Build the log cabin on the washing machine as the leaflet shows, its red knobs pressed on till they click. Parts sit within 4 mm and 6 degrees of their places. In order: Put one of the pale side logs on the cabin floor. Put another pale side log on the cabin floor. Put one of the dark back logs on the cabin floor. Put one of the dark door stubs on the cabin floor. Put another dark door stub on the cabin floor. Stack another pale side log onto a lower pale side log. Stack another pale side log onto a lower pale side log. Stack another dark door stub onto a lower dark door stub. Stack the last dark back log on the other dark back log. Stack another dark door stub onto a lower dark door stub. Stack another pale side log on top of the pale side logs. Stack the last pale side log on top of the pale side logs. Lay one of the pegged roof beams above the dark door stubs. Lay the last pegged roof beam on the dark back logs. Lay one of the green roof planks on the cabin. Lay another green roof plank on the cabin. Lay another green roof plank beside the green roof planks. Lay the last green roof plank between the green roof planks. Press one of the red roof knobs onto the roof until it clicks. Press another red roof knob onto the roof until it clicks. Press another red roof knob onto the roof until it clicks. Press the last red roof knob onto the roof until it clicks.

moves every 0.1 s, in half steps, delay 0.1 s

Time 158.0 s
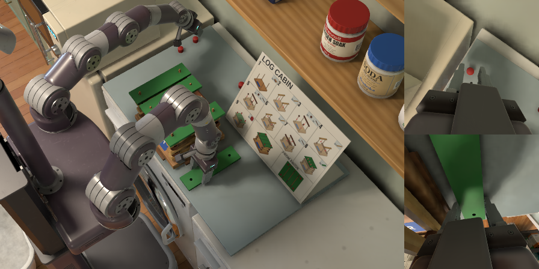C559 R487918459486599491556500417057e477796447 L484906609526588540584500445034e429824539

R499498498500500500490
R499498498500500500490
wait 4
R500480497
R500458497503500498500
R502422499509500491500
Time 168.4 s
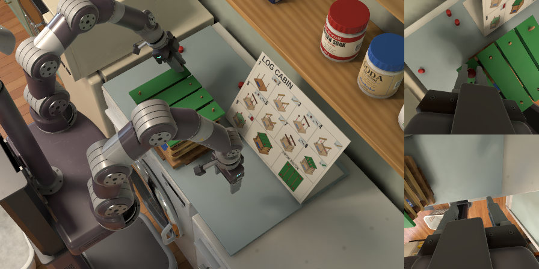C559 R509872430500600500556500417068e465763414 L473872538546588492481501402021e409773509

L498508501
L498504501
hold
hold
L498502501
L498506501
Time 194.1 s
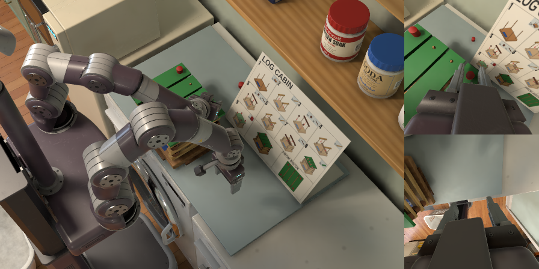C559 R509872430500600500556500417068e464764414 L500868500532570564590500456034e425791472

L495492572493506505500
L498508597491510509500
L506524609490516510500
L517538608488518511500
L531546603487520509500
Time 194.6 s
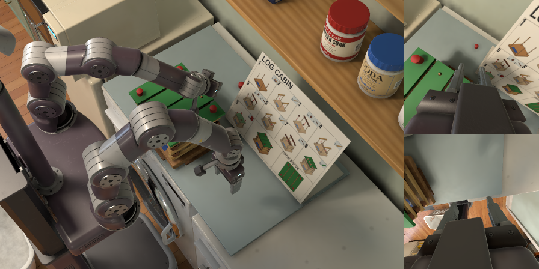C559 R509872430500600500556500417068e464764414 L501869521532577556585502448034e424788482

L547550594489520508500
L558552586489522508500
L567558578489522508500
L573564569487520506500
L568574555490518502500
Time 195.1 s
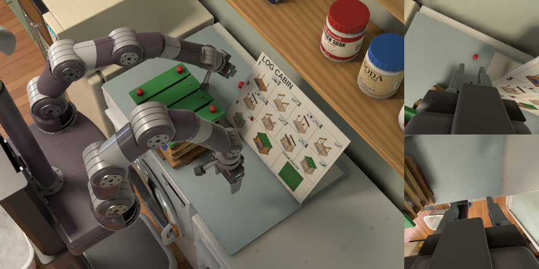C559 R509872430500600500556500417068e464764414 L515884545533585541574503433034e438798500

L558584540491516501500
L539580524496512501500
L522568511
L510548503
L502532499
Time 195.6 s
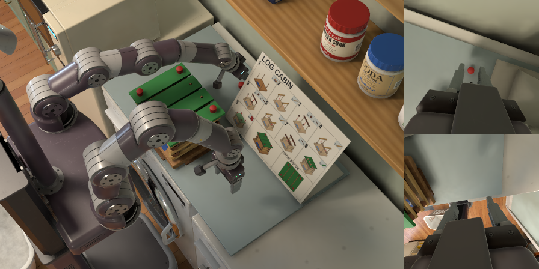C559 R509872430500600500556500417068e463764414 L527903553535588533567501426034e448822509

L499518498
hold
hold
hold
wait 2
L498512497
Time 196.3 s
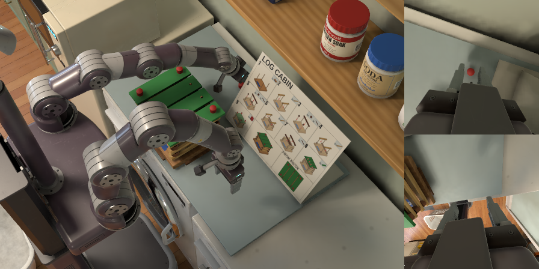C559 R509872430500600500556500417068e463764414 L527906553535588533567501426034e449827509

L499528496498502501500
L499538498
L497536500
L497530500
L497520500
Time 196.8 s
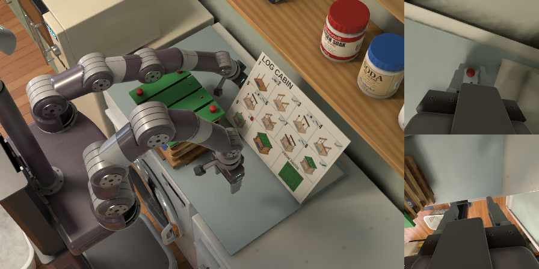C559 R509872430500600500556500417068e463764414 L528913553535588532567501425034e449834510

hold
L497500500
hold
L497498500502500499466
L497498500
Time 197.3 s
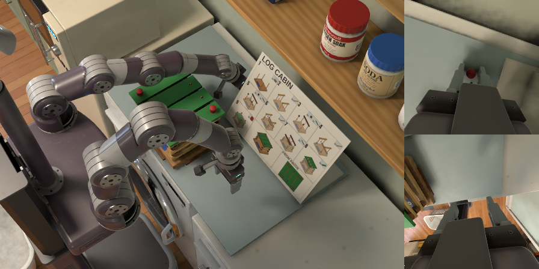C559 R509872430500600500556500417068e463764414 L528916553535588532567500425034e449837510

hold
hold
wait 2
L496480498
L495458496
L494428495
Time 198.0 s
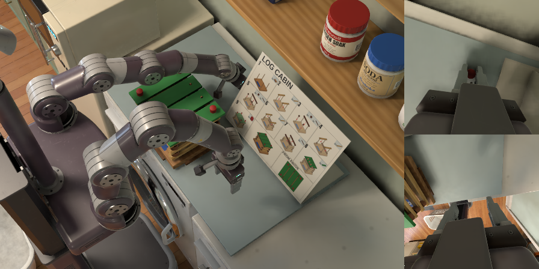C559 R509872430500600500556500417068e463764414 L528914553536587533567501425021e449835509

L491404491
L487384485
L479376478
L471374466
L463376458
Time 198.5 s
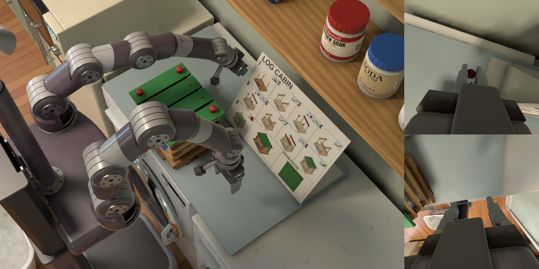C559 R509872430500600500556500417068e463764414 L525888549536587533566500425021e446811507

L456384448
L450392440
L446400433497498502500
L440408425497496502500
L434418420500494503500
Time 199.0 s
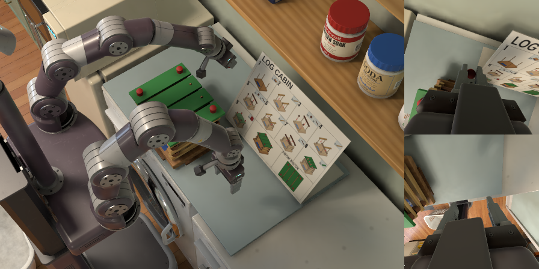C559 R509872430500600500556500417068e464764414 L513859534536587532567500426021e433784497

L430426415500494503500
L425436411498494501500
L422446406498494501500
L419460403498494501500
L419474398498494504500
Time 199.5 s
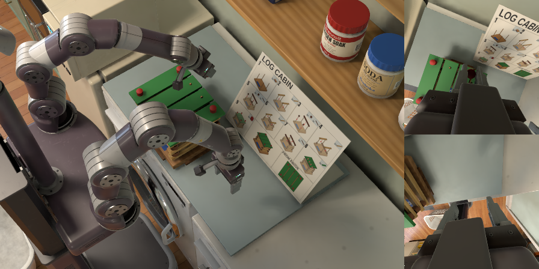C559 R509872430500600500556500417068e464764414 L494843511535587534570500429021e413767485

L417490397498494504500
L419508398498494501500
L420536404498492501500
L427560414
L443584433498496501500
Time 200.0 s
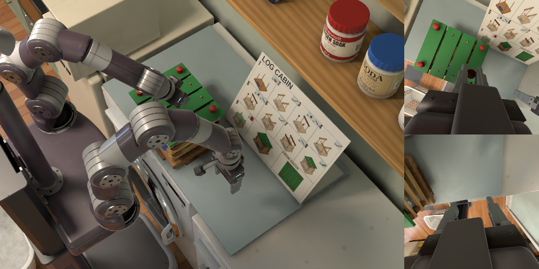C559 R509872430500600500556500417068e464764414 L474846485533587536574500433021e397762477

L459596453498496501500
L476590473
L489574488
L495550496
L496532498
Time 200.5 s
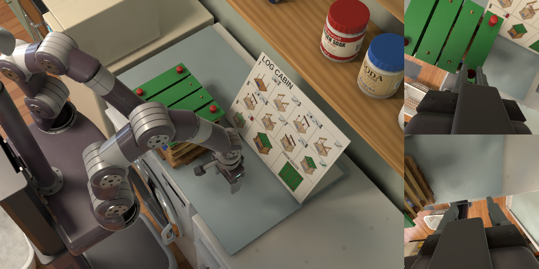C559 R509872430500600500556500417068e464764414 L468866476531588536576500435021e401769472

L497514500
hold
hold
L497498500
L497500500
L498504501
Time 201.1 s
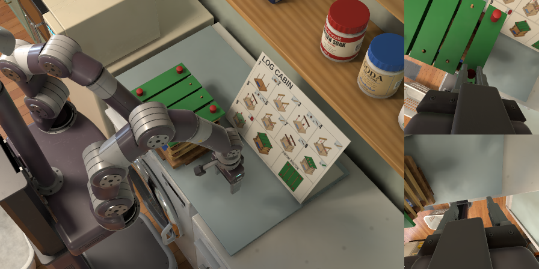C559 R509872430500600500556500417068e464764414 L467870476531588536576500435021e403771471

L500506503
Re500502500 L500508503e512498496
L498510501e512498496
L497510500e510500498
Re500502500 L496508501e509500496
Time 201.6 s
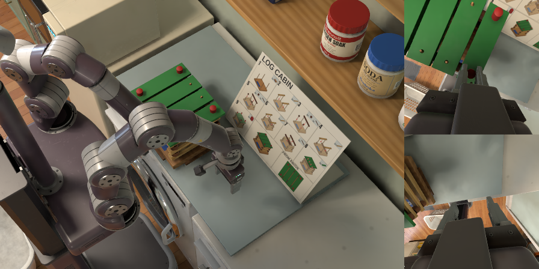C559 R509872430500600500556500417068e464764414 L468873476531588536576500435021e405771470

hold
hold
L497500500
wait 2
L498502501
L498506501
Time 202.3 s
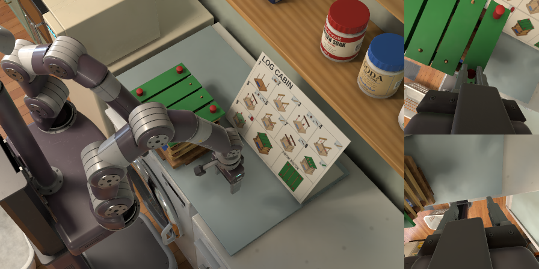C559 R509872430500600500556500417068e463764414 L467874476531588536576500435021e406771470

Re500502500 L498510501e512500496
L497510500e512500496
Re500502500 Le512502496
hold
L498502501
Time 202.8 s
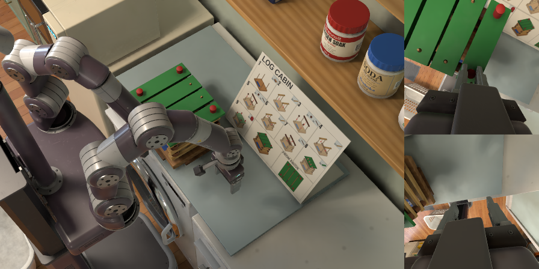C559 R509872430500600500556500417068e463765414 L467875476532588536576500435021e408771469

L497496500
L497494500
hold
hold
L497498500
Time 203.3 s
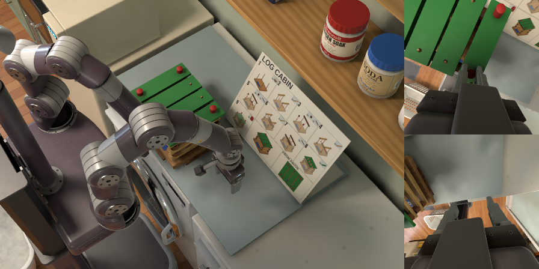C559 R509872430500600500556500417068e463765414 L467875476531588536576500435021e408771469

hold
hold
hold
L497498500500500500513
hold
hold
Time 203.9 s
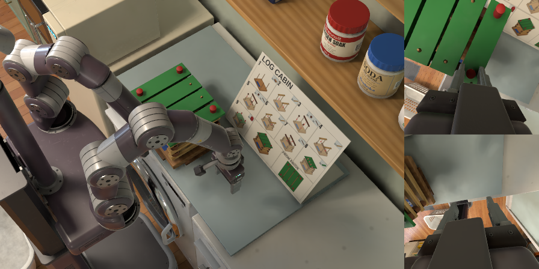C559 R509872430500600500556500417068e463765414 L468874476531588536576500435034e408771469

hold
L496498501
L497484502
Re500502500 L498464501e491474504
L490440500
L477424499500498500526
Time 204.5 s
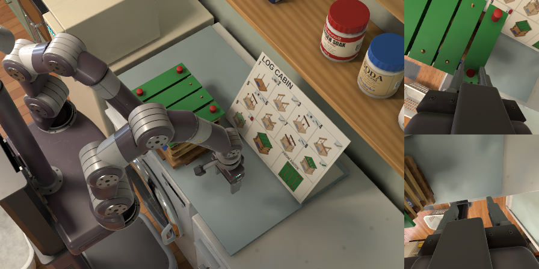C559 R509872430500600500556500417068e463765414 L467870476531588536576500435034e406768470

L444420498
L412428496
L397444497
L403462498
L427480500
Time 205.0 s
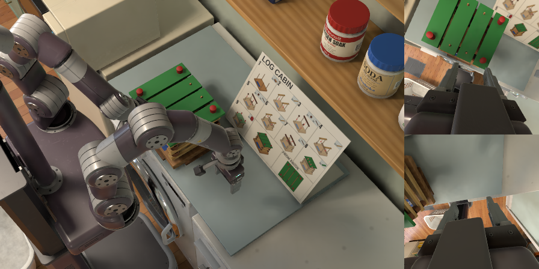C559 R509872430500600500556500417068e463765414 L449852475532588536576499435060e387757476

L453490499
L477496499
L490498500
hold
hold
L498500501
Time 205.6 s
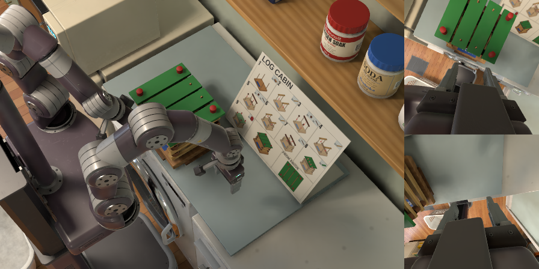C559 R509872430500600500556500417068e463765414 L441850475531588536576499435060e380752479

hold
hold
L500500500
hold
L498500501
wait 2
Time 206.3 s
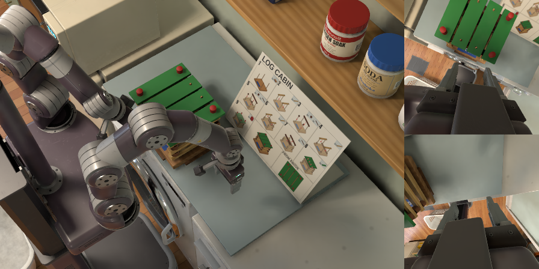C559 R509872430500600500556500417068e463765414 L441851475531588536576500435060e380752479

hold
hold
hold
hold
hold
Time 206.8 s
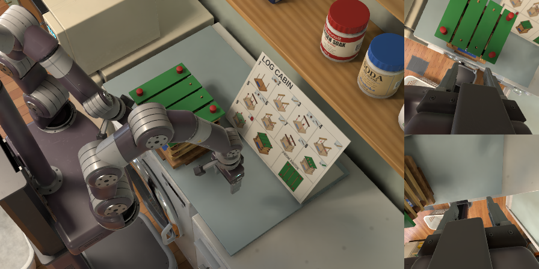C559 R509872430500600500556500417068e463765414 L441851475531588536576500435060e380752479

done
